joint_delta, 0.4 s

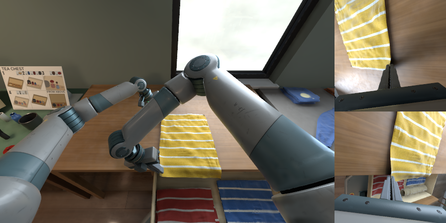R joints 95 -14 -118 110 99 -84 120, 346 33 823, 0 -46 -89, 0 -89 46, 3. L joints 66 25 -71 79 84 -73 48, 690 35 825, 1 -45 -89, 0 89 -45, 2. Torso joints 686. Base. Head 0 45. Camera 138 2 1413, 70 0 -71, 0 -100 0

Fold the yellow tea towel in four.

R500500500500501500499511 L499503500505497503501511 B500500500 E500499
